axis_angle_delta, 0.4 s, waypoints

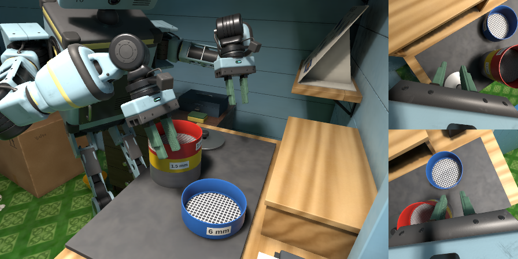R 644 -126 158, 44 10 -89, 23 -97 1, 32. L 588 167 186, 39 -13 -91, -33 -94 0, 32. Camera 1018 -389 437, -67 59 -45, 66 75 3

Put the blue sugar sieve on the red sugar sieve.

right position: 10.2 -2.3 -6.8; rotation: -0.02 -0.44 -0.90 4.3
left position: 0.0 0.0 0.0
